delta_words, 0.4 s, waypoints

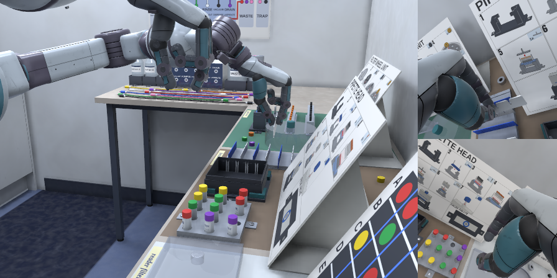R -44 112 700, 0 100 0, 97 0 -25, 12, tips 22 35 153, 23 81 155, 8 54 93. L 174 265 1024, 15 99 3, -99 15 1, 0, tips 22 -50 152, 25 -66 154, 8 -55 79. Camera 407, 0 30 95, 100 0 0

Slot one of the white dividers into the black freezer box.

R right 1 tipaway 0 close 1t500500500i500500500m500501500 L left 51 down 30 near 85 tipaway 1 open 1t501491497i501508497m500500500
